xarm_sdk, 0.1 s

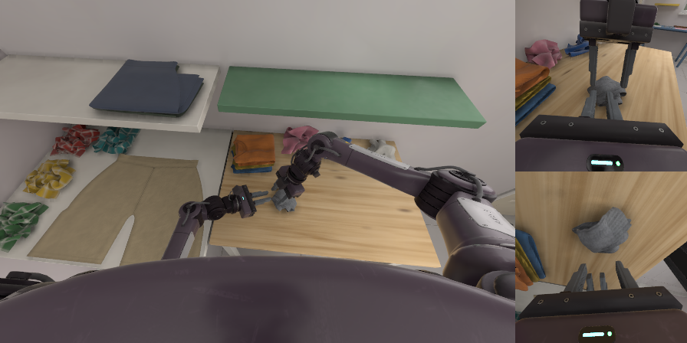R 434 -81 80, -11 36 -93, -93 -37 -3, 53. L 431 -35 73, 36 -87 -34, -93 -37 -3, 17. Base. Head 0 58. Camera 124 -1 756, 53 0 -85, 0 -100 0
right.set_servo_cartesian([433.7, -80.5, 80.3, -178.1, 22.1, -67.6])
right.set_gripper_position(413)
left.set_servo_cartesian([431.1, -34.8, 72.6, -174.3, -69.8, -73.9])
left.set_gripper_position(133)
base.move(0.0, 0.0, 0.0)
head.move(-0.1, 58.0)

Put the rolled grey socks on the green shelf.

right.set_servo_cartesian([436.8, -83.7, 88.0, -178.9, 14.8, -67.8])
right.set_gripper_position(666)
left.set_servo_cartesian([431.3, -34.7, 72.5, -174.3, -69.8, -73.8])
